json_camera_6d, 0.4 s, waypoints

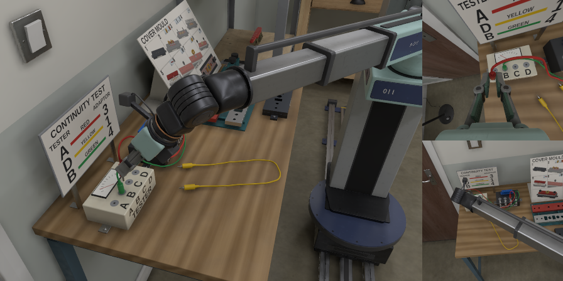R -177 55 730, -64 54 55, 38 -39 84, 13. Base. Camera 661, -1 -79 -61
{"arm": {"position": [-0.177, 0.055, 0.730], "rotation": [-0.667, -0.744, -0.044, 0.384, -0.394, 0.835], "gripper": 0.013}, "base": [0.000, 0.000, 0.000]}

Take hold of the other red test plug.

{"arm": {"position": [-0.211, 0.101, 0.764], "rotation": [-0.691, -0.668, -0.275, 0.284, -0.601, 0.747], "gripper": 0.000}, "base": [0.000, 0.000, 0.000]}
